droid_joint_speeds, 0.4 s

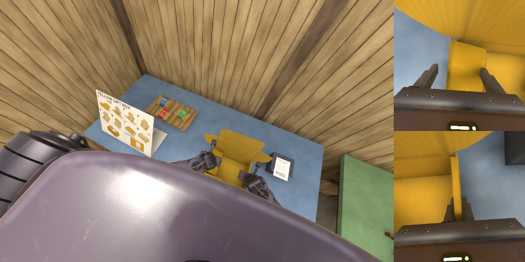R joints -3 31 -48 83 4 -42 53, 383 -175 27, 41 0 -91, 0 -100 0, 9. L joints 4 21 -61 86 15 -57 50, 390 47 78, 42 -1 -91, 0 -100 1, 87. Torso joints 945. Base. Camera 113 24 878, 44 18 -88, 38 -93 0

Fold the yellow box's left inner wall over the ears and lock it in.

[0.00, 0.00, 0.00, 0.00, 0.00, 0.00, 0.00, 1.00, 0.03, -0.09, -0.01, -0.18, 0.00, 0.09, 0.01, 0.40, 0.000, 0.000, 0.000, 0.000]
